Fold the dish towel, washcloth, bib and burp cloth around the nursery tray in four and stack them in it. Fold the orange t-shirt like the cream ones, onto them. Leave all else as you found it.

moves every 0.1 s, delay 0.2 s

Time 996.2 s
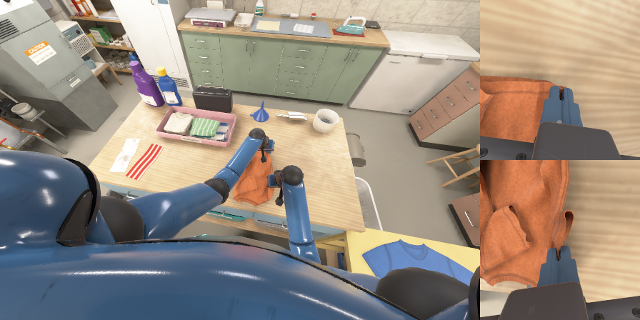C558 R536683324490596527599510500004e555655235 L542694381543587525589464473003e476639298

R479497503501505498500 L494499501497501492500
R479499502499505498500 L494499500497500492500
R480501502497505498500 L495499500497500492500
R481503503497504498500 L494500501497501493500
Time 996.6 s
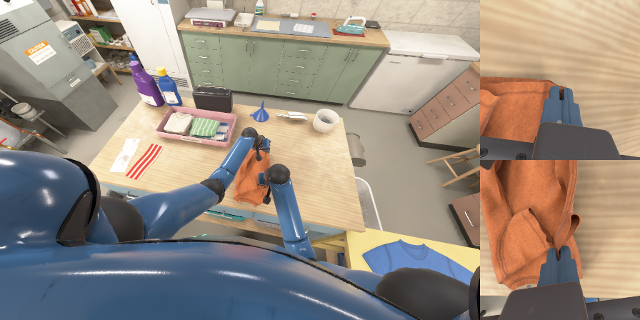C558 R527682325495596528599507491004e553655238 L540693381553582521584452475003e473640298

R481505503497504498500 L494502502497501493500
R483507502497504498500 L495502502497500493500
R484507502497504498500 L495502501497500493500
R485507501497504499500 L495502501497501494500
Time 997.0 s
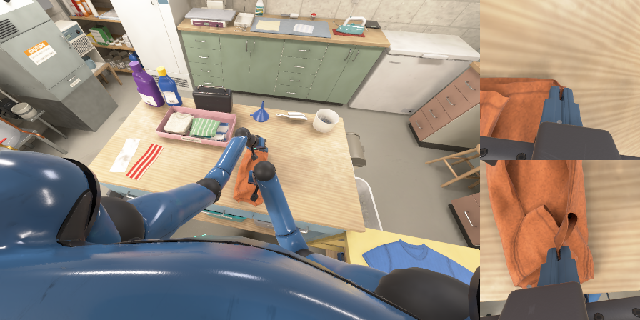C558 R518685326501597523599503484004e549654244 L537694382563576517577440478003e470640299

R487508502497503499500 L496503500497501494500
R489510501497503499500 L496503500498501494500
R490510501497503500500 L496504501498501495500
R491511501497502500500 L497504501497500495500
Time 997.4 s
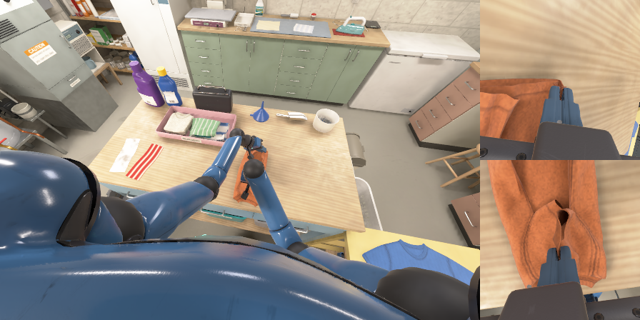C558 R512689327504598518598500478004e546653248 L535695382570570513571433479003e468639301

R492511501498502500500 L497504501497500495500
R493510501498503500500 L497505500498501496500
R495509500498502499500 L498504500499501497500
R497505500
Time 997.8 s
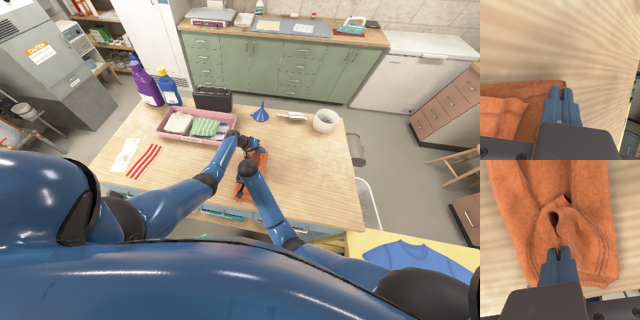C558 R509693328505599514597499475004e544652251 L534697383575566510566428481003e467638303

L499500500
hold
L500500499
hold
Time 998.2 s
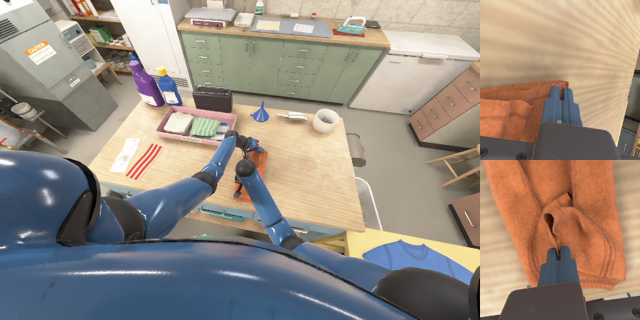C558 R508694328506599513597498475004e543652252 L534698383575565509566427481003e466637304

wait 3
R497500500500500501513 L500499500500500500511
R495501501500500502527 L499498500500500500521
R494501501501501503500 L498497500
R493500501501501504540 L498496500500500500527
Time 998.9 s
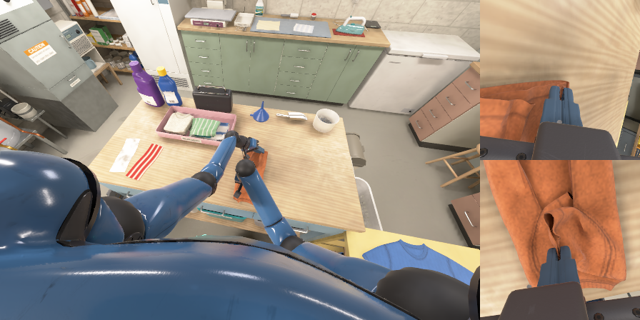C558 R507695328504599513597499475004e543652252 L534697383575565509566427481003e466638304

R491500501501500504500 L497495500
R492500502501500504500 L495495500
R495500501
hold
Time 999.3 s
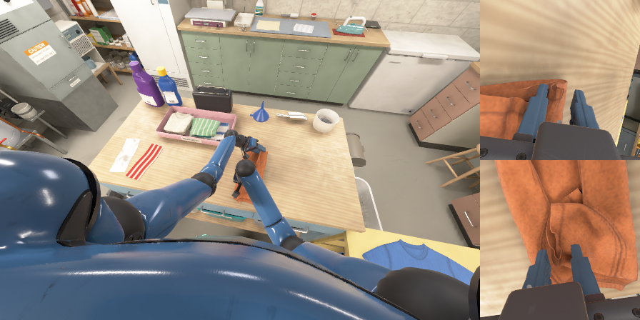C558 R504695329498599515596506474044e543652252 L532695383575565509566427481030e465638303

hold
hold
R500496499 L498498499
R500492498 L496496499
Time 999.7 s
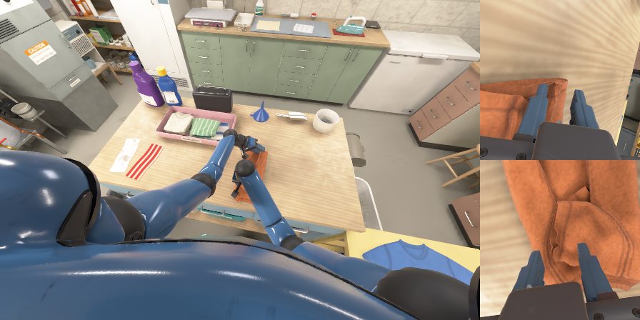C558 R503695329498599515596506474044e543652252 L532695383575565509566427481030e465638303

R500491497 L495495499
R500491497 L494495499
R500490499 L493494498
R501490500500499500500 L493494499
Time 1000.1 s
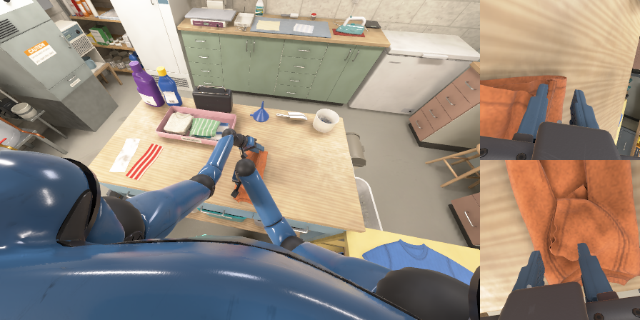C558 R503691328498599515596506474044e543652252 L530693383575565509566427481030e464639302

R502491500501497500500 L494494500
R504492501503494500500 L494494500500501500500
R509492502506490500500 L493494500502504501500
R514491503507487501500 L492494501505508502500
